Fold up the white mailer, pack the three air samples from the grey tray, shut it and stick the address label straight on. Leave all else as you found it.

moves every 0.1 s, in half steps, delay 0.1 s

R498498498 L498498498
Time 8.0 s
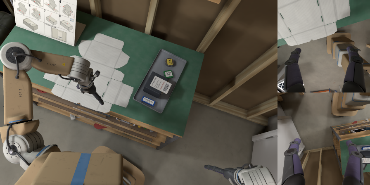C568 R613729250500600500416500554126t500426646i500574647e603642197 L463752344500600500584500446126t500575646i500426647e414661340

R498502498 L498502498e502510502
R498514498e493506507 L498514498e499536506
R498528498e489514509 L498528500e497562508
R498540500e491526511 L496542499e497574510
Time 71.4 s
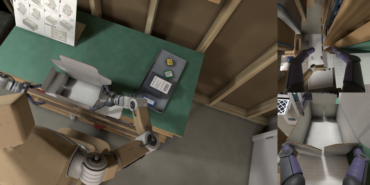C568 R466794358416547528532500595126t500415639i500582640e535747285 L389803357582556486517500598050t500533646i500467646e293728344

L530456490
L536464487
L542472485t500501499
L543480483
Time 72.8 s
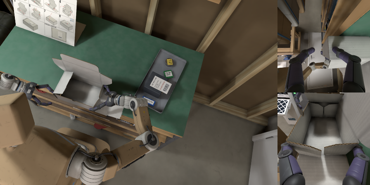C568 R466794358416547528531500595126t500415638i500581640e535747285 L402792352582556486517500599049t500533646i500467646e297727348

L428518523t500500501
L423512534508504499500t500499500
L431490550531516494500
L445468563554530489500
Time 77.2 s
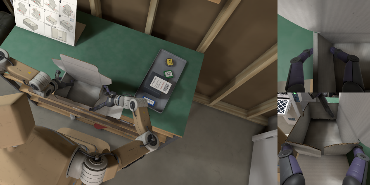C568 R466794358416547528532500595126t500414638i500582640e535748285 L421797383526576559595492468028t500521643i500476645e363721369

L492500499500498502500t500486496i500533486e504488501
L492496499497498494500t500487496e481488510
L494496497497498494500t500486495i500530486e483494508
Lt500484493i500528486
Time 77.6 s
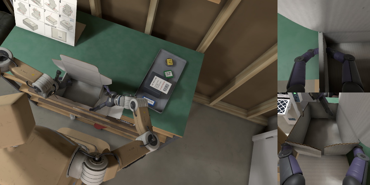C568 R466794357416547528531500595126t500414638i500582640e535747285 L419797384522576560595497469010t500513642i500486643e366718368

Lt500486494i500525488
Lt500489496i500522491
R501502496t500509505i500487506 Lt500492498i500517494
R513500492t500502501i500498501 Lt500494498i500515495
R526498487500500500500t500498498i500501499 Lt500496499i500511496
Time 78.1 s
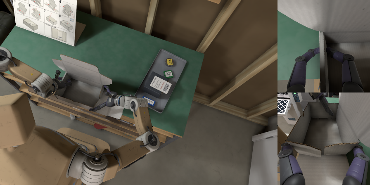C568 R466794357416547528531500595126t500414638i500583640e535747285 L419797383523576560595496469010t500513643i500486644e365717368

R532496484t500496497i500503498 Lt500498499i500504498
R532492486500498500500t500490493i500510495 Lt500499500i500501500
R530492488t500491493i500513493 Lt500501500i500499500
R526492489500498500500t500493495 Li500499501
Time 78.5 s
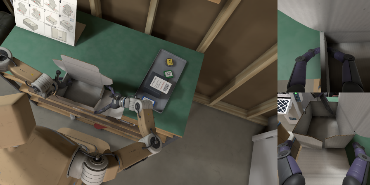C568 R474793355416547527531500595126t500407633i500590636e537745282 L419797383523576560595495469013t500516645i500486645e366717368

Ri500506496 Li500499500
Rt500498499 Lt500497499i500502499
Lt500495499i500505498
Ri500501499
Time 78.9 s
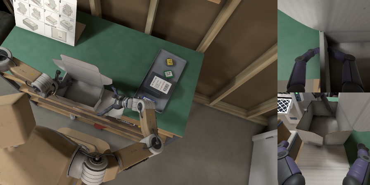C568 R476793354416547527530500595126t500402629i500598632e539744281 L419797383523577560595495469016t500517645i500485645e366717368

Lt500494498i500507497
Lt500496498i500505498
R496496498 Lt500497500i500504500
R494496497 Lt500500501i500500501
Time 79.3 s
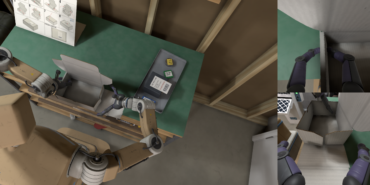C568 R476793354416547527530500595126t500402629i500598631e539744281 L419797384523577560595495470013t500515644i500486645e365718368

hold
hold
R498498500
R500500500t500509508i500491506 Li500499501
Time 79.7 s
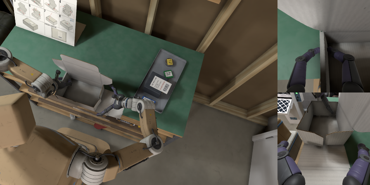C568 R476793354416547527530500595126t500402629i500598631e539744281 L419797383523577560595495470015t500517645i500485646e365718368

R504502499500500498500t500512510i500487508 Lt500500499i500498501
R508502499499500494500t500513510i500488508 Lt500501500
R510504499499500492500t500514509i500490507
R510504499499500494500t500513508i500488508
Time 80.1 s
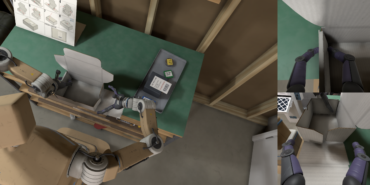C568 R477794354417549526530500595126t500413639i500587638e539743282 L419797384523577560595495470018t500518645i500483647e365718368

R508504499497500494500t500511505i500487507
R508506499497500494500t500509502i500486504
R510506499499500494500t500506500i500487502
R510504499499500494500i500487500
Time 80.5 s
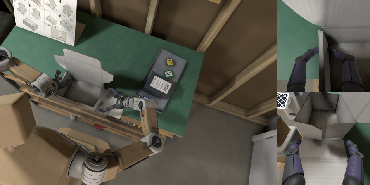C568 R480796354419553525530500595124t500429646i500570647e539742283 L419797384523577560595495470019t500518646i500483647e365718368

R510504499499500492500t500503500i500488500
R508508499499500494500t500509500i500489500
R502516498t500510500i500495500
R498522498t500509500i500496500
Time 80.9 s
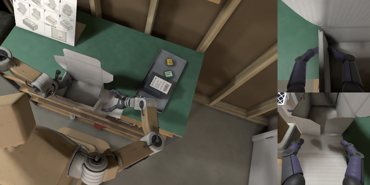C568 R483798354422557525530500595102t500437646i500556647e539741283 L419797383523577560595495470019t500518646i500483647e365718368

R496520498t500507500
R498514498t500499501i500493501
R498506500t500506501i500482500
R498506498498500498500t500515501i500471498
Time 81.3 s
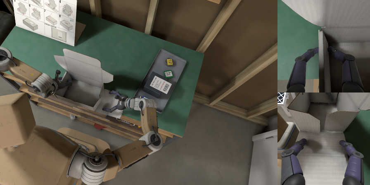C568 R483801354421556525530500595093t500443647i500552647e538743284 L419797383523577560595495470019t500519646i500483647e365718368

Rt500520500i500470497
Rt500517499i500484499
Rt500509499i500503501
Rt500503499i500513502
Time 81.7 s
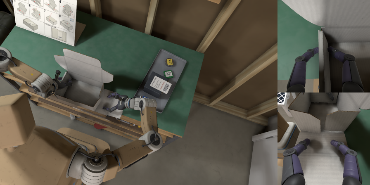C568 R483802354421557524530501595056t500455647i500527645e538743285 L419797383523577560595495470019t500519646i500482647e365718368

Rt500497500i500517502 L496498499
Rt500495500i500519502
Rt500495500i500518501 L496498499
Rt500495500i500515501
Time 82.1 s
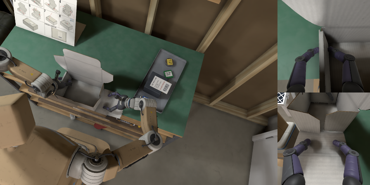C568 R483802354421556525530500595064t500454646i500535646e538743285 L419797383523577560595495470019t500519646i500483647e365718368

Rt500495500i500514501 Lt500500501i500499500
Rt500495500 Lt500501501i500503500
Rt500495500i500511500 L496498499i500505500
Li500505500e502490500
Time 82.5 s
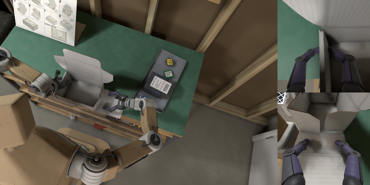C568 R483801354421556525530499595072t500451646i500540647e538743285 L418797383523577560595495470020t500520647i500484647e365718368

Ri500510500 L494498501499498494500t500495499i500503499
L490498501496498487500t500485494i500517492
L488498500496500485500t500475488i500529483
L490498503498500488500t500471485i500533479
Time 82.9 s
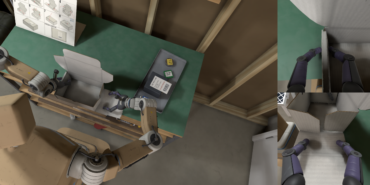C568 R483802355421556525530500595077t500451646i500544646e538743285 L418798384527576559595489471014t500519646i500489645e362717369

L492496501i500531481
Lt500473486
Rt500497500i500507500 Lt500478489i500527485
hold
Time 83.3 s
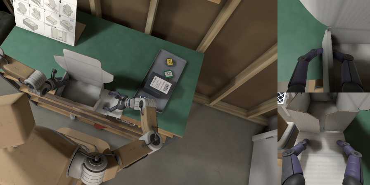C568 R483802355421556525530500595078t500450646i500545646e538743285 L417798384530576558595485471003t500513644i500493643e357717370

hold
hold
L498498498505500505500
L501498496510500513500e558492489
L505498495514500518500i500525485e583484483
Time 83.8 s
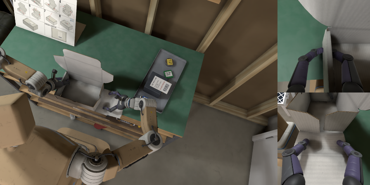C568 R483802355421557525530500595078t500450646i500545646e538743285 L417798384529575559595487471003t500513645i500494644e358717370

L505498495516498516500e588484475
L501498496517498506500t500480489i500525485e570492475
L501498496518500498500t500481490e558496475
L499502494519500496500t500482491i500524486e567496466
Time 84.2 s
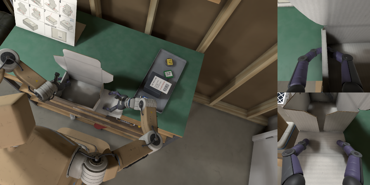C568 R483802355421556525530500595079t500450646i500545646e538743285 L417798384521571567596499470003t500512644i500492644e374714366

L501500494517500494500e574486459
L500500498511500495500t500483491e551488466
L502504500
L502508502
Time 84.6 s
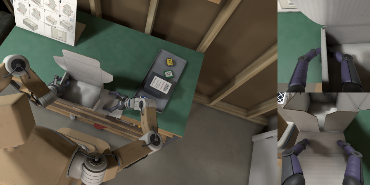C568 R483801354421556525530499595081t500448646i500546646e538743285 L417798384523563574595500470003t500511644i500492644e386711360

L502510502506500499500
L502510502
hold
Lt500483491i500526485
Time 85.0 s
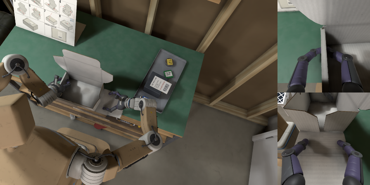C568 R483802354421557525530500595081t500448646i500546646e538743285 L417798384523564573595500470003t500511644i500492644e386710360

hold
hold
L501512504
L501516504
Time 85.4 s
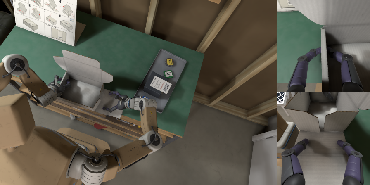C568 R483802354421557525530500595081t500448646i500546646e538743285 L417798384523564573595500470003t500511644i500492644e386710360

L501520506
L501522506
L501522506t500482491i500527484
R498498500500500500500 L498500500500500500500t500481490i500529483
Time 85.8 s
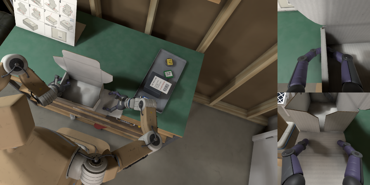C568 R483802354421557525530500595081t500449646i500547646e537743285 L417799384523565573595500470003t500511644i500491644e386710360

hold
hold
R497498496 L498500498
hold
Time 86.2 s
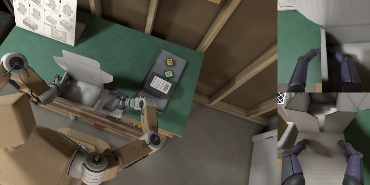C568 R483802355421556525530499595086t500448646i500550647e538743285 L417798384522566572595501470003t500511644i500492644e385709360

hold
R498502498 L498504498506500497500
R502506496498500498500 L498508498511498495500
R502508496 L500514500511498495500
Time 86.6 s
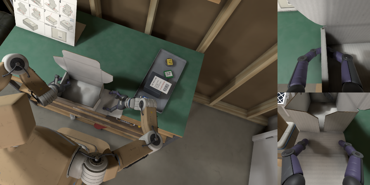C568 R483802355421556525530499595086t500448646i500551646e538743285 L417798384523564573595500470003t500511644i500492644e386710360

R502508496 L500518502509500495500
L500520502
hold
hold
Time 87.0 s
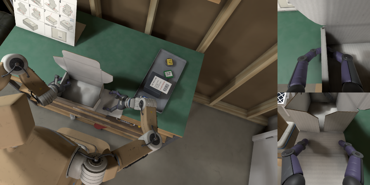C568 R483802355421556525530500596086t500448646i500551646e537743285 L417799384523565573595500470003t500511644i500492644e386710360

Lt500486493i500521489
Lt500496498i500507497
Lt500501500i500499500
Lt500504500i500497500
Lt500505500i500497500
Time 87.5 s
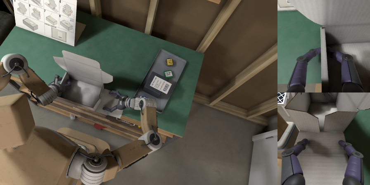C568 R483802355421556525530500596086t500447646i500550646e537743285 L418799384524565572595499469007t500512644i500489645e385710360

hold
Lt500501500i500499500
hold
L496512503
L496498501510496497500
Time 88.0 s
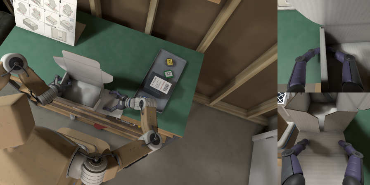C568 R483802355421556525529499596086t500447646i500550646e538743285 L418799384524566571595499469013t500516644i500486645e385710360

L496484499508496499500i500499500
L496484499508498499500t500501501i500498501
Lt500503501i500496501
Lt500503501i500496501
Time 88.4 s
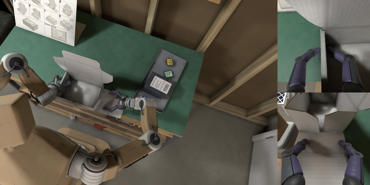C568 R483802355421556525529500596086t500447646i500550646e538743285 L418797383523565572595499470013t500516644i500486645e386709360

Lt500503501i500496501
hold
Li500498501
L496482498492498503500
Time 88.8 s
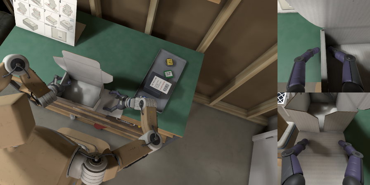C568 R483802355421556525529500596086t500447646i500550646e538743285 L418797383523564574595500470022t500519646i500481646e387710359

L493456495477496507500t500501500
L492436487466498510500
L493432479462500511500
L493436477461494507500
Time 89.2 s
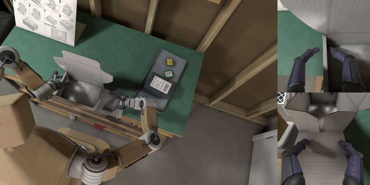C568 R483802355421556525529500596086t500447646i500550646e538743285 L417791383520572567596500472023t500520646i500480647e379699363

L493442477457482503500
L496462483457462492500
L499480490456438482500
L501490496456420478500
